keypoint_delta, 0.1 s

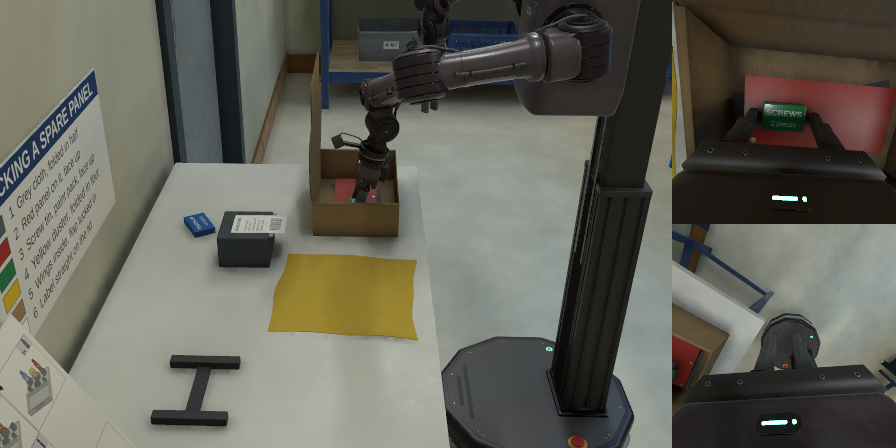R 247 762 1962, 0 100 0, 80 0 61, 22. L 47 876 1632, -26 97 1, 4 0 100, 76. Base. Camera 1714, 0 50 87, 100 0 0

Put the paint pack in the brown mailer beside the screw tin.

R500500500500500500500500500 L500493500500500500499500500 B500500500
